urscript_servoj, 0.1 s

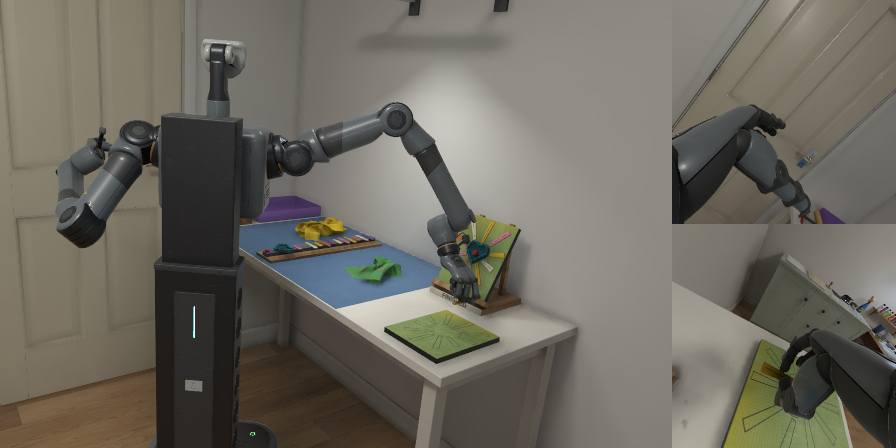R joints -4 122 -89 88 -68 33 -56, -12 -722 81, -1 -5 -100, -90 -43 3, 0, tips 17 36 108, 25 59 109, 6 45 64, -13 42 57. L joints -51 15 46 141 -95 22 -134, 364 421 381, 91 -40 -12, -41 -90 -11, 96, tips 17 13 122, 29 -106 124, 6 -107 125, -18 -107 121. Torso joints 681. Camera -1472 -352 683, 96 0 -27, 3 -100 8
servoj([-0.0741, 2.1241, -1.5524, 1.5317, -1.1864, 0.5745, -0.9768]) # right
rq_move(255) # right
set_thumb([0.017, 0.036, 0.108]) # right
set_index([0.025, 0.059, 0.109]) # right
set_middle([0.006, 0.045, 0.064]) # right
set_ring([-0.013, 0.042, 0.057]) # right
servoj([-0.8817, 0.2655, 0.8112, 2.4588, -1.6524, 0.3879, -2.3314]) # left
rq_move(0) # left
set_thumb([0.017, 0.013, 0.122]) # left
set_index([0.029, -0.106, 0.124]) # left
set_middle([0.006, -0.107, 0.125]) # left
set_ring([-0.018, -0.107, 0.121]) # left
set_torso([0.681])

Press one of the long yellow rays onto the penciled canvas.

servoj([-0.0746, 2.0676, -1.6168, 1.4597, -1.0825, 0.5292, -1.1062]) # right
set_thumb([0.018, 0.042, 0.105]) # right
set_index([0.025, 0.053, 0.106]) # right
set_ring([-0.013, 0.041, 0.058]) # right
servoj([-0.8809, 0.2667, 0.8110, 2.4584, -1.6578, 0.3877, -2.3261]) # left
